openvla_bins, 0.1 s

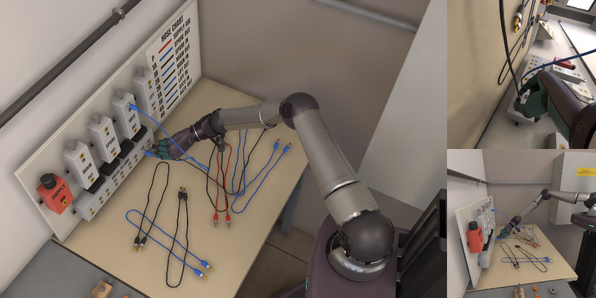R -214 -1 1515, -82 -2 57, -40 74 -54, 9, tips 16 30 124, 15 64 126, 7 45 65, -10 42 59, -22 41 53. Base. Camera 1280, 0 -59 -80

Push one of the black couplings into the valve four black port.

128 128 128 128 128 128 22 128 128 128 128 128 128 127 129 127 128 128 128 127 128 128 128 128 128
